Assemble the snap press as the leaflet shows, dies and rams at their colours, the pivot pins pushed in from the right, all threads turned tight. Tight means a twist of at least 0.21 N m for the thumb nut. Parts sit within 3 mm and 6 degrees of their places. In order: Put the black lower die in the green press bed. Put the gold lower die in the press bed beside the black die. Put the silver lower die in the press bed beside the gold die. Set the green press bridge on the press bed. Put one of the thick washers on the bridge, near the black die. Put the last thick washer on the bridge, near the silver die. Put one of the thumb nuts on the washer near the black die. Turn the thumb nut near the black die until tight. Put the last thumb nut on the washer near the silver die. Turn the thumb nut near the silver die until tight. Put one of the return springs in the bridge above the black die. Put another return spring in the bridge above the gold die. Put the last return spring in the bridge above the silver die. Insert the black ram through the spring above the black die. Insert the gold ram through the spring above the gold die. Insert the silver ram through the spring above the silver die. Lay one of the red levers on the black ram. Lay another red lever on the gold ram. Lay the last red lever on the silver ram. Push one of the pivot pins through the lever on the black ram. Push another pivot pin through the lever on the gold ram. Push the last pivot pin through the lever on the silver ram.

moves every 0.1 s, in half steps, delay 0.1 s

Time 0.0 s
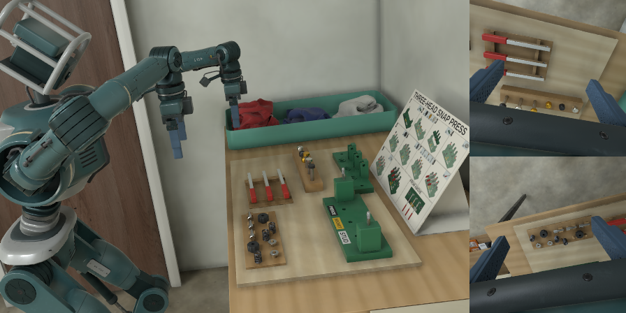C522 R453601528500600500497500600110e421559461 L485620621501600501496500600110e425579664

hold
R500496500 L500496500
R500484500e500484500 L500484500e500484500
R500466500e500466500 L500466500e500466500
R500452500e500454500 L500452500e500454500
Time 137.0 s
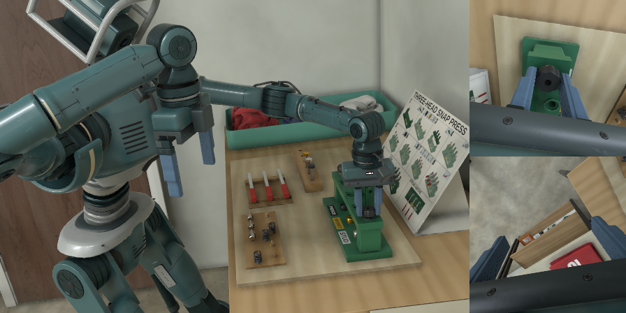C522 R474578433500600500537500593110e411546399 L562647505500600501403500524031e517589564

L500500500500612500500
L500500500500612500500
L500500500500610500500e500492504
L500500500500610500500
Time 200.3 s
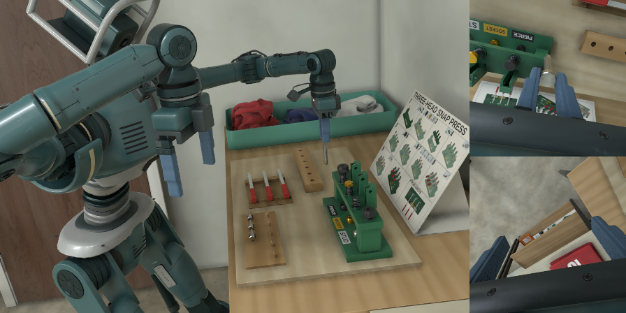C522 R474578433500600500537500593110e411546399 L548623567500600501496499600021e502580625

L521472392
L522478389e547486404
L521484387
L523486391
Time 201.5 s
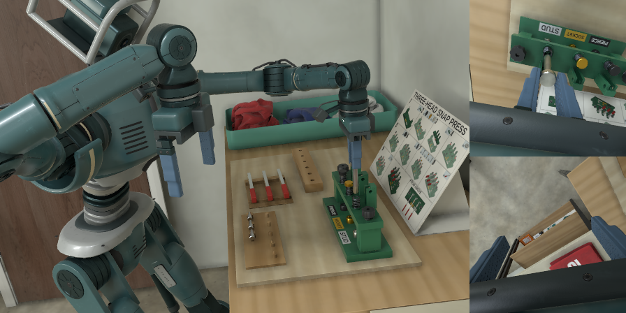C522 R474578433500600500537500593110e411546399 L558622519500600501495499600021e519580581

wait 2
L500506500
L500514500
L498518501
L498520501
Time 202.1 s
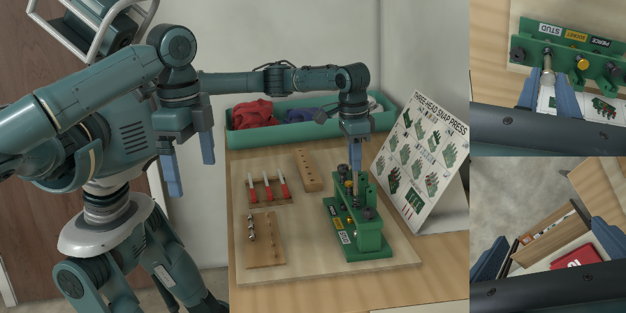C522 R474578433500600500537500593110e411546399 L558623518500600501495499600021e519581581

L500528500
L500534500
L500532500
L500526500
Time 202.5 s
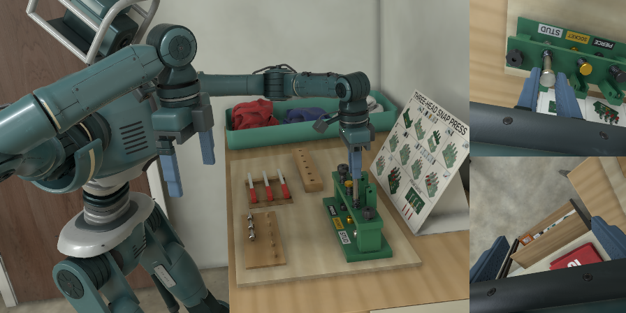C522 R474578433500600500537500593110e411546399 L558629519500600501495499600021e519584582

L500526500
L500532500
L500538500e498512501
L500540500e498510501
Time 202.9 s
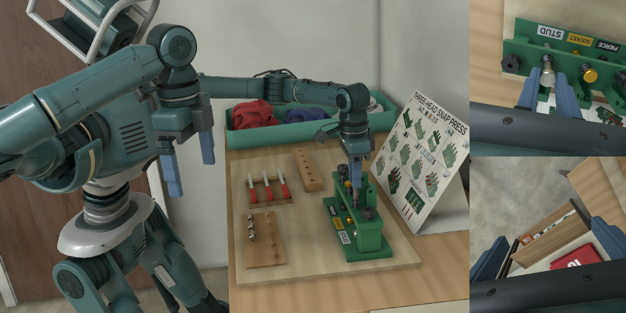C522 R474578433500600500537500593110e411546399 L558635519500600501495499600021e518587582

L500534500
L500526500
L499514498
hold
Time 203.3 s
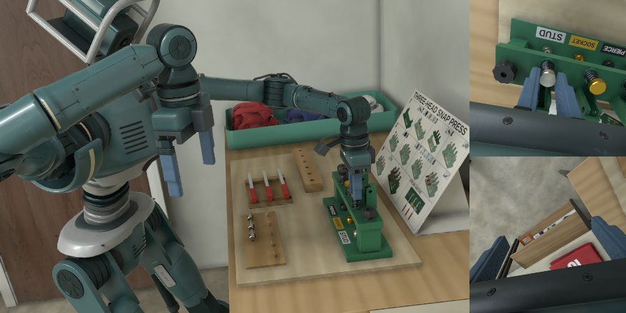C522 R474578433500600500537500593110e411546399 L558643519500600501495499600021e518589582

hold
hold
L500502500500500500512
hold
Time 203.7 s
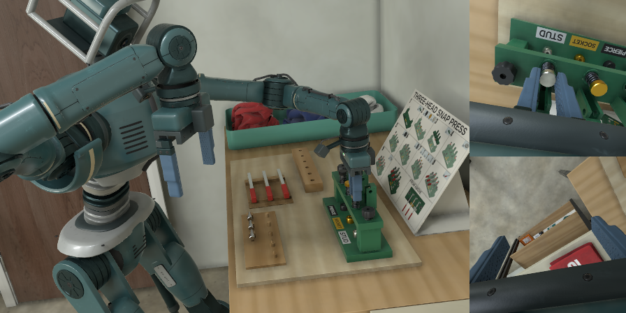C522 R474578433500600500537500593110e411546399 L558643519501600501495499600021e518589582

hold
hold
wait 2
L500488500
L499474503
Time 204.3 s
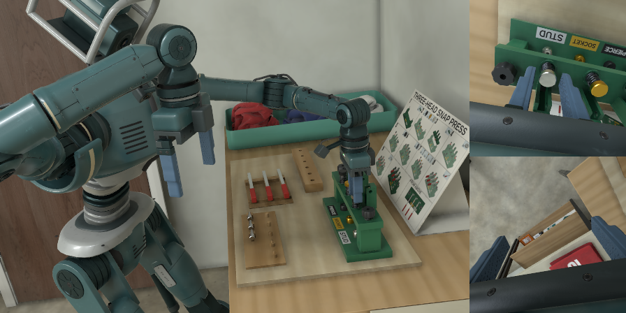C522 R474578433500600500537500593110e411546399 L557643519501600501495499600033e518589582

L495456513500494500500
L486450528500486500495
L472470554500470500500
L461498579500456500500
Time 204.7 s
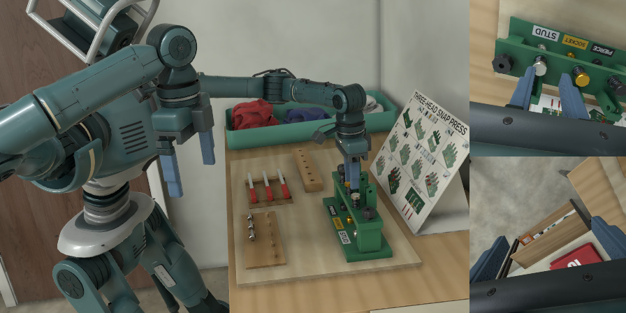C522 R474578433500600500537500593110e411546399 L555634523501600501488499599028e518587585

L456518592501450502500
L454524593501448502500
L453526594501448502500e459502598
L453526594500450500500
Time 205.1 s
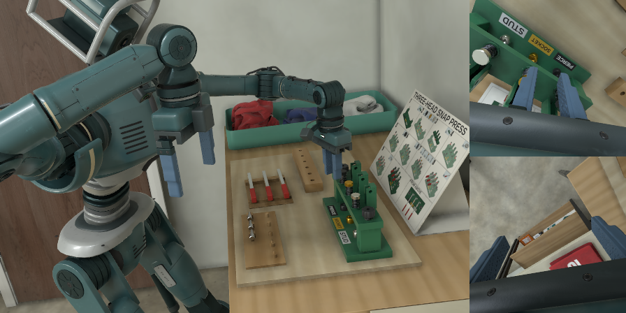C522 R474578433500600500537500593110e411546399 L546638542501600501453499588028e513589605

L454526593500450500500
L456526592501450502500
L455526591501450502500
L454526591498450501500
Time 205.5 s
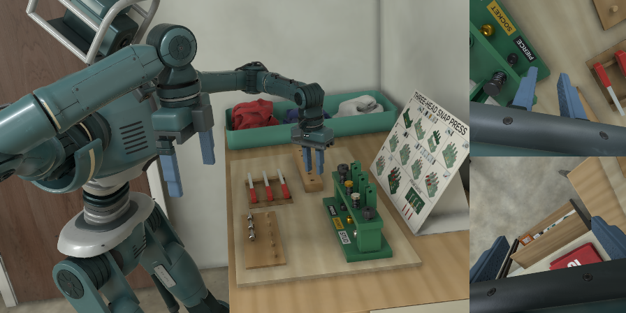C522 R474578433500600500537500593110e411546399 L536643562501600501424500565028e501588625

L454526593498450501500
L454526593501450502500
L455526591501450502500
L457526590500452500500
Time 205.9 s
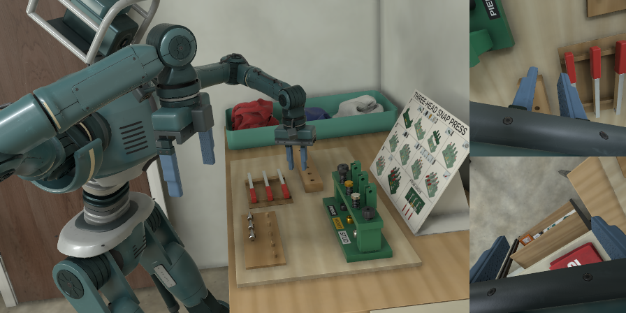C522 R474578433500600500537500593110e411546399 L526649581500600501406500533028e486582640

L456528588500452500500
L460532582500454500500
L470540560500466500500
L482544539500480500500
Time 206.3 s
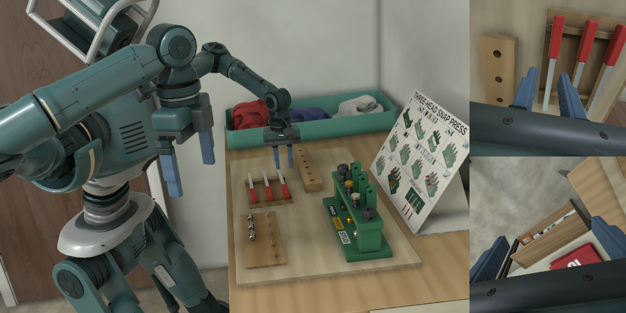C522 R473578433500600500537500593110e411546399 L518655599500600501400500499028e471573649

L491540519500490500500
L497530508
L498516501
L500506500
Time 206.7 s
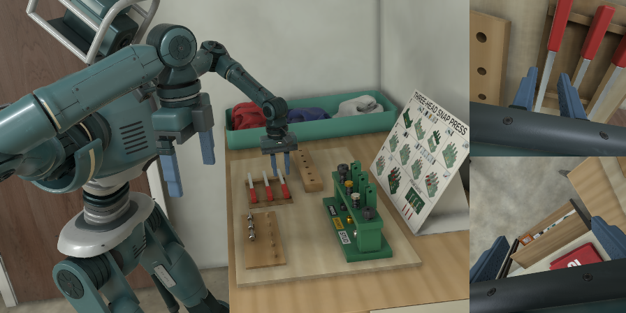C522 R474578433500600500537500593110e411546399 L516663603500600501400501492028e469572649

hold
L500500500
hold
L500508500
L502518499
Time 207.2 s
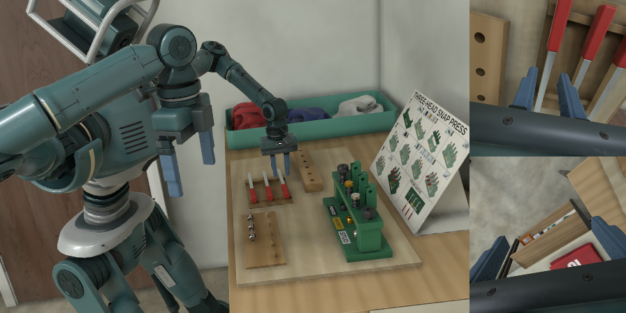C522 R474578433500600500537500593110e411546399 L516664603500600501400501492028e469572649

L502530499
L502534499
L500530500
L500522500
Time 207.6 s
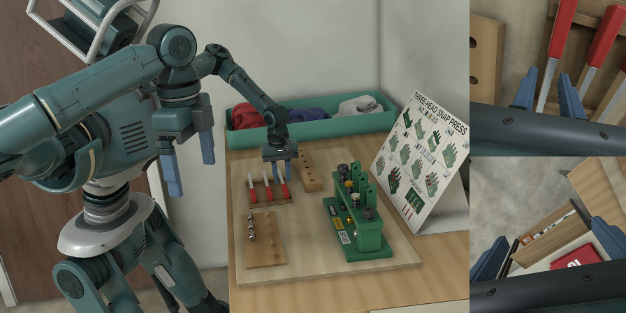C522 R474578433500600500537500593110e411546399 L516669603500600501400500493028e472574648

hold
hold
L499500498
L499500498500500500472
hold
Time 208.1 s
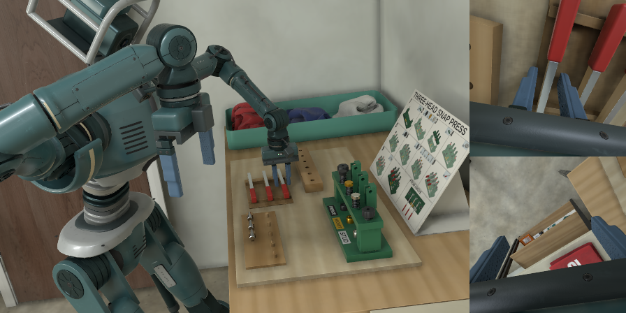C522 R474578433500600500537500593110e411546399 L516671603500600501400501493028e473575648

hold
hold
hold
hold
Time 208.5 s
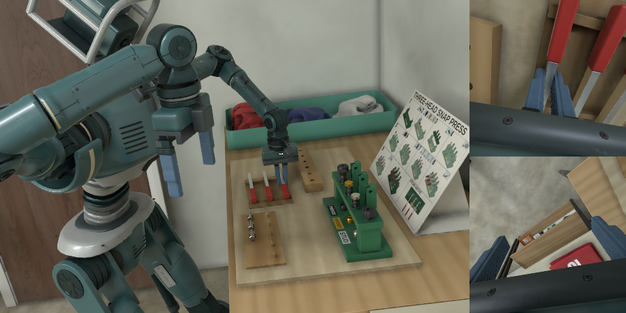C522 R474578433500600500537500593110e411546399 L516672603500600501400500493010e473575648

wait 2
L500488500
L502474499500502500500
L503454492500506500500
L506440480501514502500
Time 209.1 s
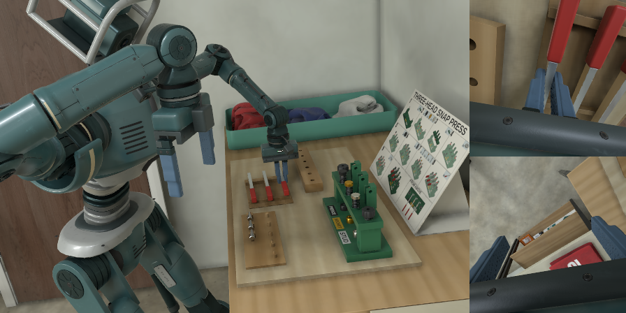C522 R474578433500600500537500593110e411546399 L516668603500600501400500494009e472574648

L512438459499536503500
L519442441497558503500
L524446428497570503500
L524448421497572503500
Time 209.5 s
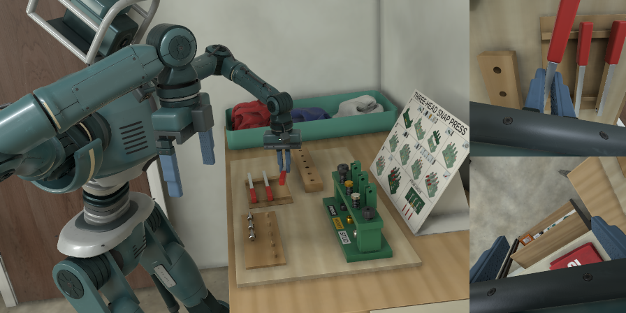C522 R474578433500600500537500593110e411546399 L520654591498600500405498531009e476576647

L525446419495572504500
L525446419495574504500e564528458
L527448420495574502500e567522450
L525448420496572502500e567514445
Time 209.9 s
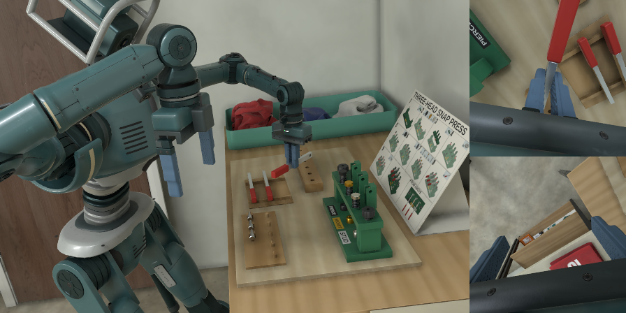C522 R474578433500600500537500593110e411546399 L525642574495600499435498576009e489583638

L524448421497572503500e567514439
L523452426497568503500
L522462433497562503500
L518476443496552502500
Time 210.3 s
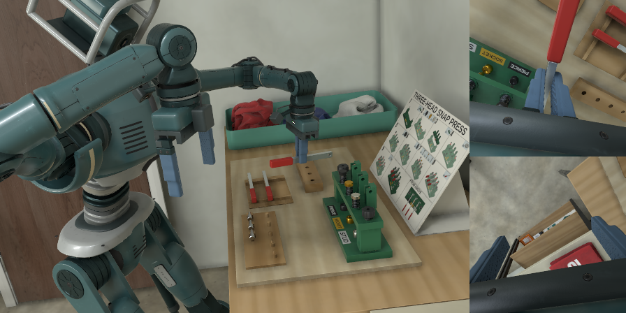C522 R474578433500600500537500593110e411546399 L530632558492600500479498598009e502585625

L512502464498534501500
L509524481498516501500
L513530494498506501500
L520524500
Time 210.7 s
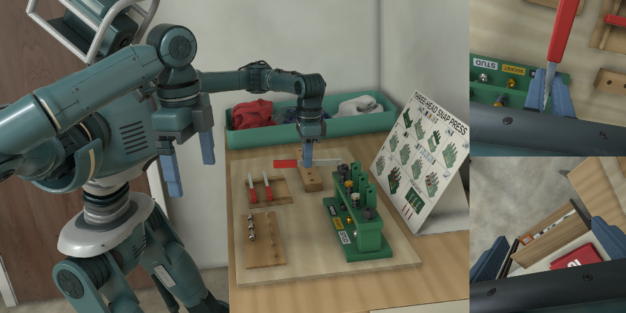C522 R474578433500600500537500593110e411546399 L532635553491600501495499600009e505587620

L521516502
L520508500
L513504501
hold
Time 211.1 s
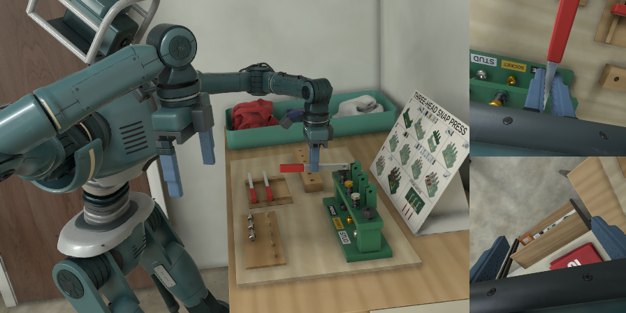C522 R474578433500600500537500593110e411546399 L537638553491600500496499600009e506588618

hold
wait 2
L504500500
L509500500
L511502500
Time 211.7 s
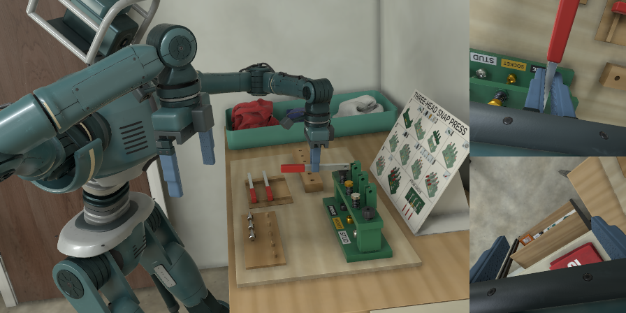C522 R474578433500600500537500593110e411546399 L537638553491600500496499600009e506588618

L509502500
L506502499
hold
hold
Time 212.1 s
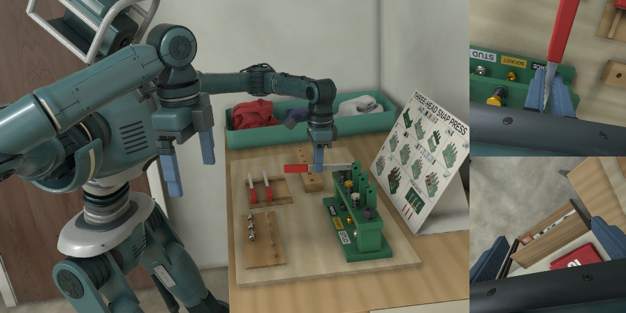C522 R474578433500600500537500593110e411546399 L539638553491600500496499600009e507589617

hold
hold
hold
L498500501
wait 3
L507500501
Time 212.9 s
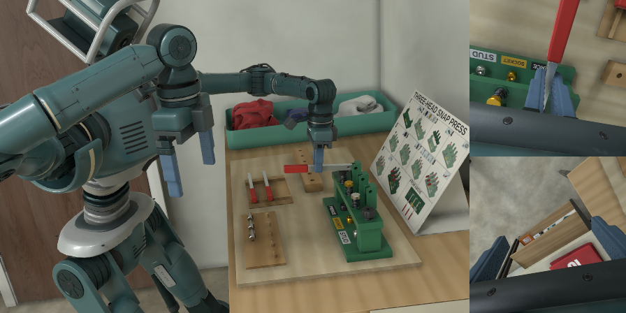C522 R474578433500600500537500593110e411546399 L539638553491600500496499600009e506589617

L513502501
L515504500501500497500
L515504500500500496500
L512504501500500491500
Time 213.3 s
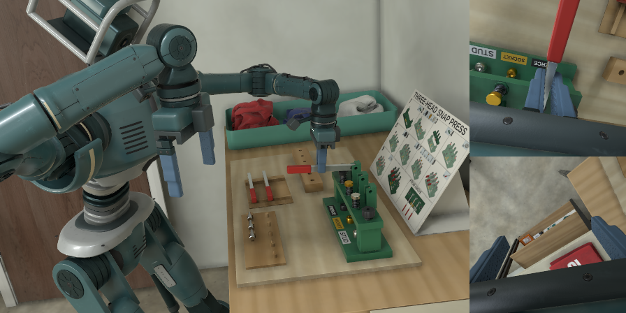C522 R474578433500600500537500593110e411546399 L542639553492600501496499600009e507589616

L509506500500500489500
L506506499500498491500
L505504498500498491500
L502502499
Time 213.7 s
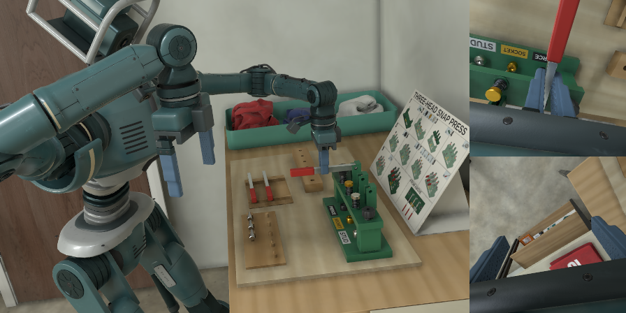C522 R474578433500600500537500593110e411546399 L543641553499600501495499600009e506589617

hold
hold
hold
L500500500500500500512
hold
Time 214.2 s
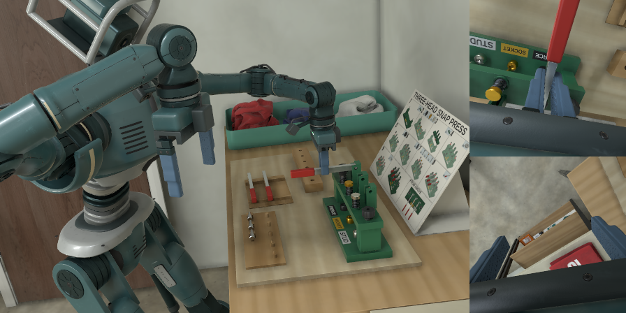C522 R474578433500600500537500593110e411546399 L544641553500600501495499600009e506589617

hold
hold
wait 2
L500488500
L498474501
